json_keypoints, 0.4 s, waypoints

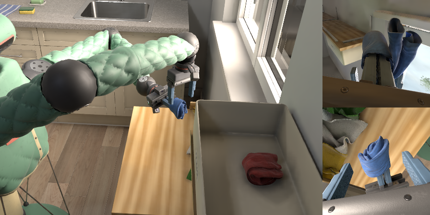R 677 271 275, -2 1 -100, -61 -79 0, 85. L 654 285 217, 79 -61 5, 59 78 21, 3. Camera 897 -750 933, -23 79 -56, 96 29 3
{"right": {"points": [679.0, 269.9, 395.3, 708.6, 312.6, 275.1, 644.9, 229.7, 275.5]}, "left": {"points": [559.5, 358.7, 210.7, 661.2, 294.5, 219.2, 647.4, 276.3, 214.4]}}

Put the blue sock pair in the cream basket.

{"right": {"points": [680.9, 272.7, 380.8, 710.4, 315.4, 260.7, 646.8, 232.5, 261.0]}, "left": {"points": [559.5, 358.5, 210.8, 660.1, 293.0, 219.0, 648.3, 277.4, 214.9]}}
